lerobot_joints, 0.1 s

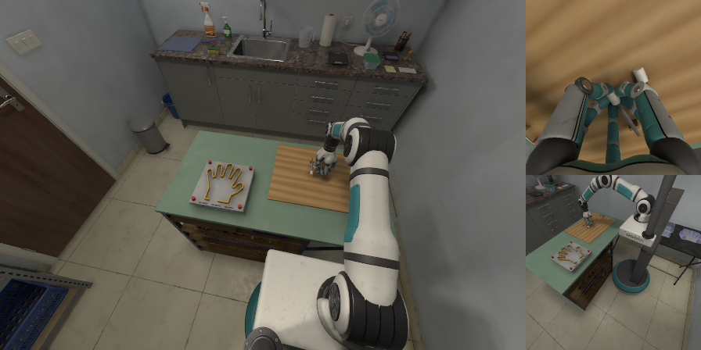R joints -1 65 65 0 61 -6, 686 12 866, -19 0 -98, 97 13 -19, 22, tips 0 -17 145, 13 -2 145, 12 14 144, -13 17 145, -13 -2 146. Torso joints 763. Base. Head 12 54. Camera 16 201 1700, 57 12 -81, 20 -98 0
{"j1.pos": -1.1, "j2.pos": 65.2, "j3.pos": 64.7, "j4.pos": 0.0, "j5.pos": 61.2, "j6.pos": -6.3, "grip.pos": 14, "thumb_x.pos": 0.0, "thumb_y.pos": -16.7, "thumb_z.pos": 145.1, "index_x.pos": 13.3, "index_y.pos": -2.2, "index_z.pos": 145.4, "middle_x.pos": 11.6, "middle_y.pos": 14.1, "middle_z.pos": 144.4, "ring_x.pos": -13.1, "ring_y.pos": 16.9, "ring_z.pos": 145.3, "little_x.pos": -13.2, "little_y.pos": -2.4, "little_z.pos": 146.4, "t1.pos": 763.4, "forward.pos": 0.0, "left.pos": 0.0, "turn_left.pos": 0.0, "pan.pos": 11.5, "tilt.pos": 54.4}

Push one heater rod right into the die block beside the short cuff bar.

{"j1.pos": -1.1, "j2.pos": 65.0, "j3.pos": 64.9, "j4.pos": 0.0, "j5.pos": 61.3, "j6.pos": -6.3, "grip.pos": 2, "thumb_x.pos": 0.0, "thumb_y.pos": -4.1, "thumb_z.pos": 137.7, "index_x.pos": -8.9, "index_y.pos": -0.1, "index_z.pos": 131.0, "middle_x.pos": -0.4, "middle_y.pos": 0.1, "middle_z.pos": 134.4, "ring_x.pos": -0.4, "ring_y.pos": 1.6, "ring_z.pos": 133.5, "little_x.pos": 10.8, "little_y.pos": -0.4, "little_z.pos": 131.4, "t1.pos": 763.5, "forward.pos": 0.0, "left.pos": 0.0, "turn_left.pos": 0.0, "pan.pos": 11.6, "tilt.pos": 54.4}
